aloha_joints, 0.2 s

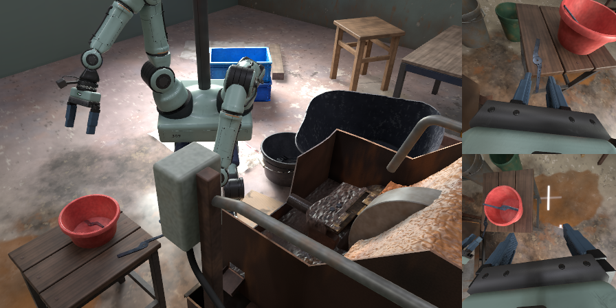R joints 60 -28 16 136 34 21 142, 228 -404 292, 44 -23 -87, -56 -82 -7, 94. L joints -24 56 -16 89 104 33 31, 475 -116 76, 35 -73 -59, -90 -44 1, 32. Torso joints 6. Camera 1415 55 1007, -82 3 -58, 4 100 0
[-0.426, 0.976, -0.284, 1.555, 1.818, 0.573, 0.534, 0.34, 1.041, -0.489, 0.288, 2.379, 0.596, 0.362, 2.474, 1.00, 0.006]

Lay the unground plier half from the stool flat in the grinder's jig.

[-0.496, 0.939, -0.275, 1.564, 1.943, 0.412, 0.618, 0.34, 1.040, -0.487, 0.287, 2.380, 0.597, 0.360, 2.473, 1.00, 0.006]
